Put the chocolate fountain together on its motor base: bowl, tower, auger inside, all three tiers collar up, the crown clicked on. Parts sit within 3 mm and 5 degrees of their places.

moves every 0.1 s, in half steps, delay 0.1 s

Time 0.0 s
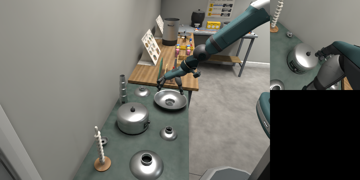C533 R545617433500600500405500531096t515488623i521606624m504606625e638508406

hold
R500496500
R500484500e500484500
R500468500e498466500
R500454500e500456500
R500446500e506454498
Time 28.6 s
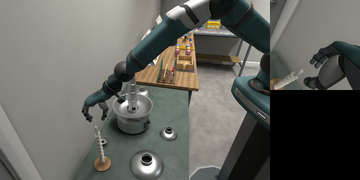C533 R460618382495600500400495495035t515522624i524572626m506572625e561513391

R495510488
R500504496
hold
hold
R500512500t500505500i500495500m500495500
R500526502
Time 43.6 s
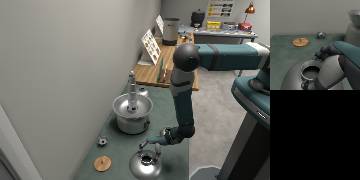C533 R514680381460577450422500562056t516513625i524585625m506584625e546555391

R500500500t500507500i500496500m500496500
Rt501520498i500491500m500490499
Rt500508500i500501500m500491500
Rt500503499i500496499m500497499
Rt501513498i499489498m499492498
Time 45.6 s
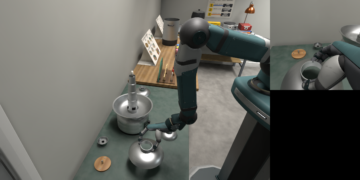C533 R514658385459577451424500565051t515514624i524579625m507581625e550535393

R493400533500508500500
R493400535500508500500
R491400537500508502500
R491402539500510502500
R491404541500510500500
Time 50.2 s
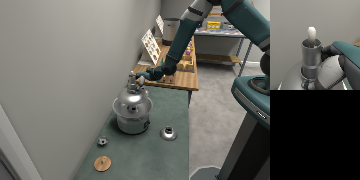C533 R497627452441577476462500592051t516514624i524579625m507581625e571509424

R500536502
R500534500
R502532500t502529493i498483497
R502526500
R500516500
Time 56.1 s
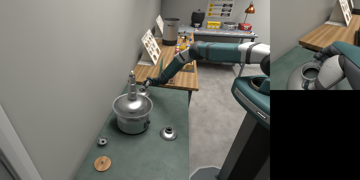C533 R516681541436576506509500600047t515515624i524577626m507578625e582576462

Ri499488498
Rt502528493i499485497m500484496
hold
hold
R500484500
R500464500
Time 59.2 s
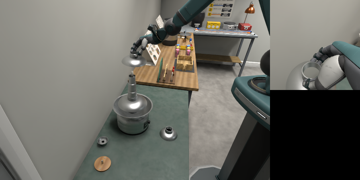C533 R500580463439577480468500595044t515517624i524576625m506577625e600484412

R482518433498488500500
R489528459498492500500
R492526479t503529492m500485496
R497516490500498500500
R500506496
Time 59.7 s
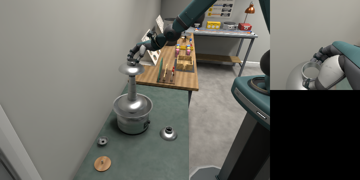C533 R497585453441577476462500593044t515517624i524576625m507577625e598485411

hold
hold
R498500500500498498500
R498504500502496496500
R500506500501496494500
R500510500501496494500
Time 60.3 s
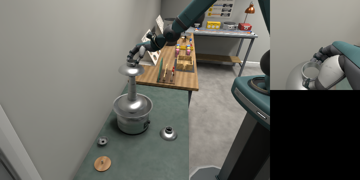C533 R497586452443578475461500592044t516518624i524576625m507577625e597485411

R500524500
R500542500
R500562500
R500574500
R500576500
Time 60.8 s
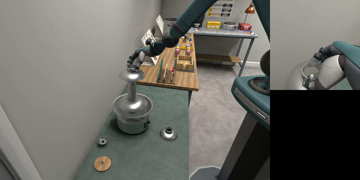C533 R497595452445580475460501591044t516518624i524576625m507577625e592488414

R500568500
R502556500
R502546500
R502540502
R500538502
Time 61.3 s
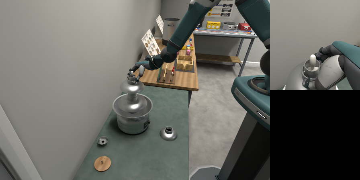C533 R497613452445580475460501591044t516518624i524576625m507577625e580498420

R500538500
R500536500
R502532500
R502528500
R502516500
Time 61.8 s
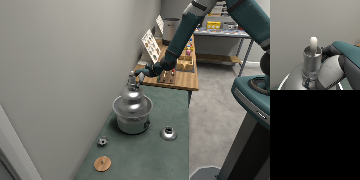C533 R497622452445580475460501591044t516518624i524576625m507577625e575503422

R500504500
hold
hold
hold
R500500500t502522495i498489498m500489497
Rt501508499i499496499m500496499
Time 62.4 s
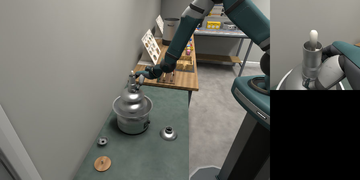C533 R497624452445580475460501591044t516518624i524576625m507577625e574505423

Rt500499500i500501500m500501500
R500498500t500497500i500503500m500503500
Rt500496500i500505500m500505500
Rt500490500i500510500m500510500
Rt500492500i500507500m500506500
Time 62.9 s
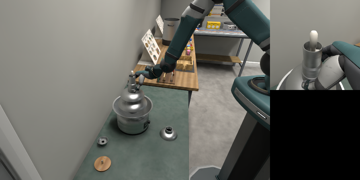C533 R497624452445580475460501591056t516512624i524582625m507583625e574505423

Rt500496500i500504500m500502500
hold
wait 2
R504496502
R508488503500502500500
R517476507
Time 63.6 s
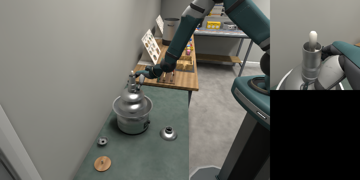C533 R498623452445580475460501592063t516508624i524586625m507585625e575504423

R527466510500504500500t500499500i500501500m500501500
R537454513500506500500
R545450514500506500500
R553464506500506500500
R560486495500506500500
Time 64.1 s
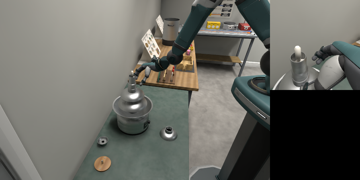C533 R507613456444580478464500593064t515507624i524586625m507586625e583496421

R567518482500504502500
R574544472500504502500
R573564464
R565574460
R561582459498500502500
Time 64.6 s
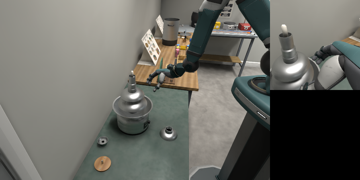C533 R525622449442579480468500595065t516507624i524586625m507586625e585495422

R557584457
R555586457498500502500
R551588460
R547590462500500502500
R545592462500500502500
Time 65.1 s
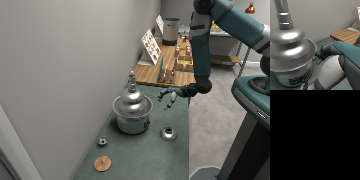C533 R541647437440578480468500595065t516507624i524586625m507586625e566523433

R541592464498500502500
R536588469
R526578478500498502500
R519564484
R511548491
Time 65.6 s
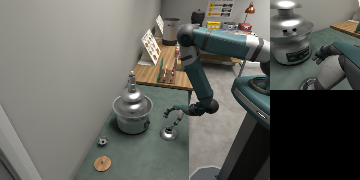C533 R550669430439576479467500594065t516507624i524586625m507586625e557553436

R506534496
R502518500
hold
hold
R500500500
hold
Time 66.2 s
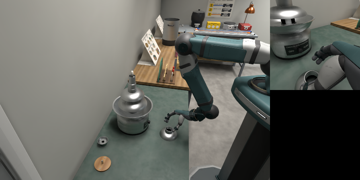C533 R551674430439576479467500594065t516507624i524586625m507586625e557559436

hold
hold
R500502500
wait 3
R500510500t500504500i499497500m499499500
R500522500t500513499i499493500m499494499
R500528500t500505500i500497500m500498500
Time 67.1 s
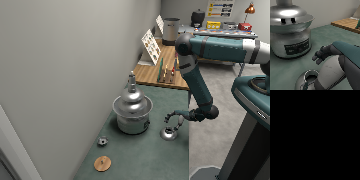C533 R551676430439576479467500594062t516509624i524585625m506586625e557561436

R500530500t500515499i500492500m500492499
R500526500t500497500i500499500m500499500
R502518500
R502510502m500502501
hold
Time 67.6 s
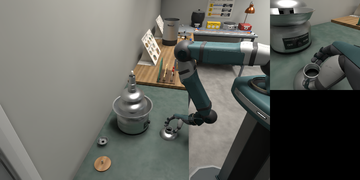C533 R550682430439576479467500594050t516516624i523580625m506580624e557567436

R500500500i500501500
Rt500507500i500494500m500494500
Rt500513500i500488500m500488500
Rm500488500
Rt500503500i500496500m500496500
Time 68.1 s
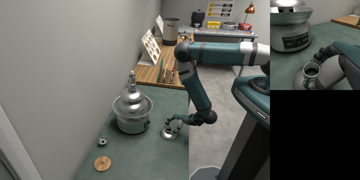C533 R551682430439576479467500594040t515519624i524573625m506574626e557567436

Rt500509498m500498498
Rt501520495i499494498m500494497
Rt502528492i499489497m500489496
Rt502525493
Rt503527493i498485497m499485496
hold
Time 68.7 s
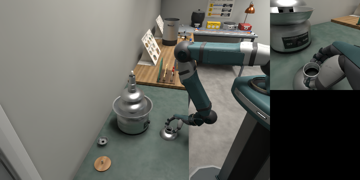C533 R551682430439576479467500594038t515522624i524574625m507575625e557567436

hold
R500484500
R500466504
R499448514500504500500
R500436526500508500500
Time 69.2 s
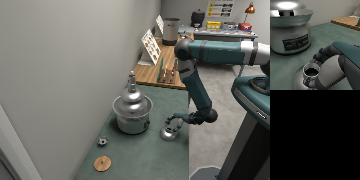C533 R551679430439577479467500594037t516521624i523573625m506573625e557563437

R499424540500510500500
R496416550500512500500
R493414557500514500500
R491414559500514500500
R489412561500512500500
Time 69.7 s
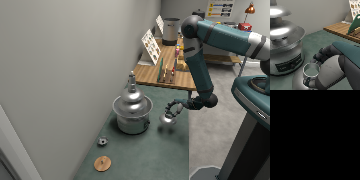C533 R550659441438577485476500597037t516521624i523573625m506573625e564539442

R485410559500512500500
R481410556500508500500t501528492i499486497
R476408554500506500500
R474408550500506500500
R470406545
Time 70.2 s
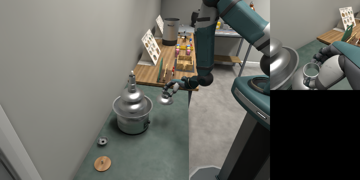C533 R544632458437577491486500599037t515521624i524573625m506573625e584503435

R465406539
R461404535
R454404528500498500500
R450406520500496500500
R443408511502492500500
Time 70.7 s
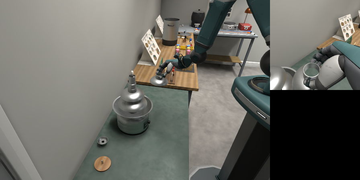C533 R533607467437577490486501599037t515521624i524573625m506573625e600486420

R440410501502490500500
R435414491500490500500
R428420482500488500500
R423430470500486502500
R420442460500484502500
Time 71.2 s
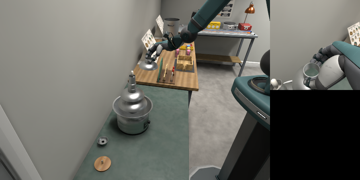C533 R518586466438577485477500597037t515521624i524573625m506573625e607482412

R426464454500484500500
R432486452500484500500
R446516458500488502500
R461536467500492502500
R480540482500494500500
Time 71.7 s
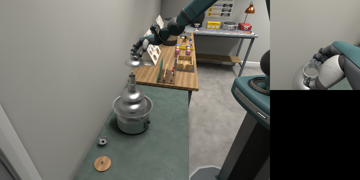C533 R500579455440577477464500593037t515521624i524573625m506573625e602483409

R491534491500498500500
R498520496t503528492
hold
hold
hold
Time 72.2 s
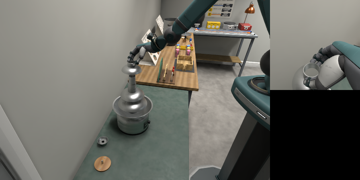C533 R497586452441577476462500593037t515521624i524573625m506573625e597485411

R500502500502498498500
R500506500502496496500
R500510500501496494500
R500516500
R500530500
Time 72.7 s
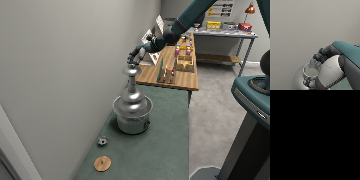C533 R497588452444579475460500592037t515521624i524573625m506573625e596486412

R500542500
R500546500
R500544500
R502538500
R502534500
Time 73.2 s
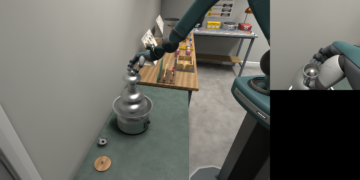C533 R497599452444579475460500592037t515521624i524573625m506573625e590490415

R500530500
R500530500
R500530500
R500530500
R500528502
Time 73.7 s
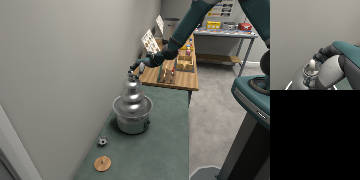C533 R497608452444579475460500592037t515521624i524573625m506573625e584494418

R502524502
R502514500
hold
hold
Rt502514497i499493498m500493498
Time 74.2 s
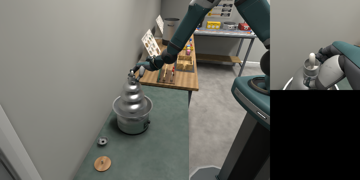C533 R498612452444579475460500592037t515521624i524573625m506573625e581497419

Rt501500500i500499500m500499500
Rt500498500i500502500m500502500
R500498500t499496500i500504500m500504500
Rt499491500i500509500m500509500
Ri500509500m500509500
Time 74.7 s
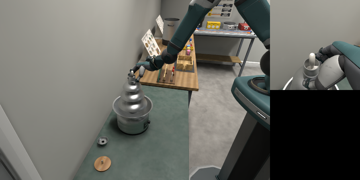C533 R498612452444579475460500592044t515517624i524576625m506577625e581497419

Rt500495500i500505500m500504500
Ri500501500
Rm501499500
Rt500501500
R502498502
R506494501
R512484505500502500500
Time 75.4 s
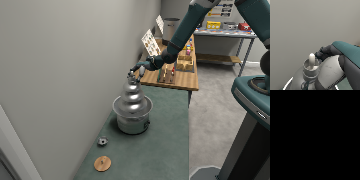C533 R498611452444579475460500592056t515512624i524582625m507582625e582497419

R521472508500504500500
R531458511500504500500t500489500i500510500m500510500
R541444515500506500500
R549440506500506500500t500491500
R555448489
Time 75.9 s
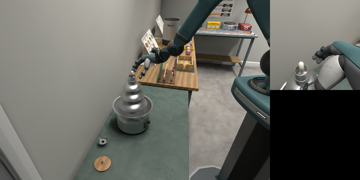C533 R506601455442579478464500593073t515503625i524591626m507591625e590490417

R551466468502496496500
R542486446503488492500
R528510429505480488500
R515530416507474485500
R499542416507470483500
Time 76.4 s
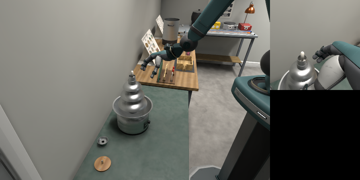C533 R517597443450583476456499590076t515501624i524592625m507592625e603482409

R486550423509468483500
R476552434511468485500
R471554440511468485500
R465552447511468485500
R464552451513468487500
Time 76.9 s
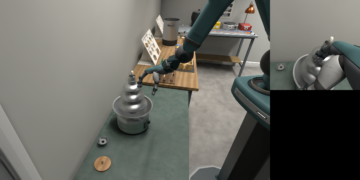C533 R514610425471592472431500573076t515501624i524592625m507592625e593486407

R460552457513468487500
R459552463513470489500
R457552467515470491500
R457550469515468491500
R454550474517468491500
